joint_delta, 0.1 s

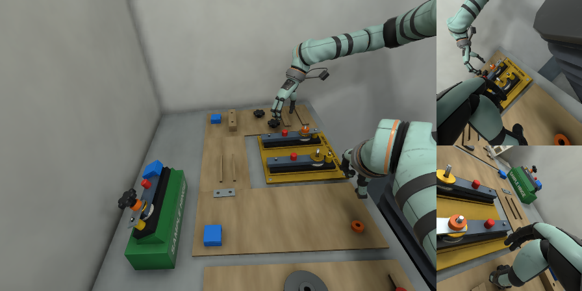R joints -14 65 7 112 97 -63 -9, 358 -413 73, -1 1 -100, 84 55 0, 47, tips 13 10 105, 20 69 105, 6 70 105. L joints 65 34 -77 120 76 -62 26, 290 -55 98, -1 0 -100, 1 100 0, 30, tips 13 -10 91, 13 -69 91, 5 -36 62. Torso joints 286. Base. Camera 528 300 501, 8 -79 -60, -99 -2 -11

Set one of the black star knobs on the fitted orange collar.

R568495486382491499512501t500500500i500500500m500500500 L499500500499500501499501t500500500i500500500m500500499 B500500500
